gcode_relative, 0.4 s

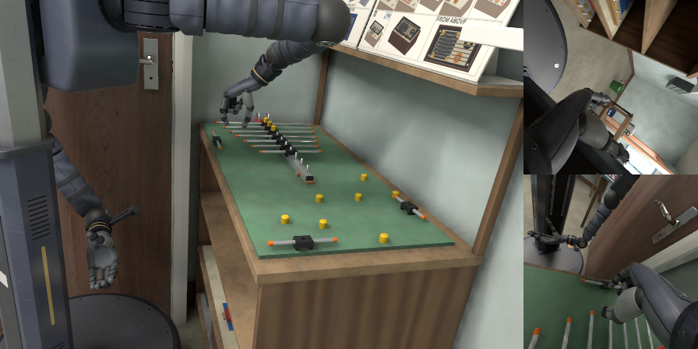R 431 -145 885, 0 0 -100, -46 89 0, 21, tips 15 22 124, 15 72 126, 7 44 74, -10 40 66, -22 39 59. L 0 -103 621, -67 -57 48, 5 61 79, 96, tips 15 12 123, 21 -106 124, 4 -106 125, -13 -107 122, -28 -104 102. Base. Camera -488 -865 1217, 77 51 -38, 58 -81 9

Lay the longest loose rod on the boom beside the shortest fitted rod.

T1 G91 G1 X-9.9 Y38.3 Z-2.2 A0.0 B-0.1 C16.1 S20.9
